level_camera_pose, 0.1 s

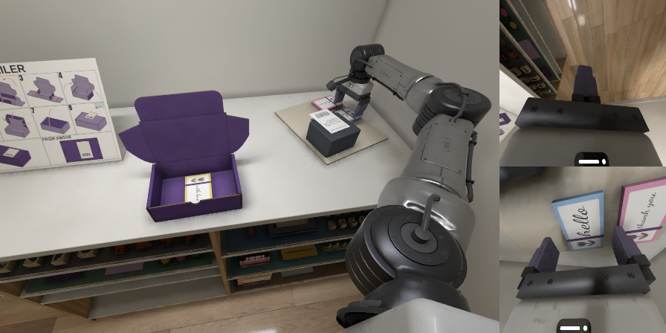R 364 465 721, 0 100 0, -46 0 89, 90. L -308 377 -84, 0 100 0, -28 0 -96, 0. Base. Head -72 48. Camera 529, 0 74 67, 100 0 0
R591616430500600500454500589090 L423594229500600500472500404000 B500500500 E500500

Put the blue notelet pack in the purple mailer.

R591623430500600500454500589090
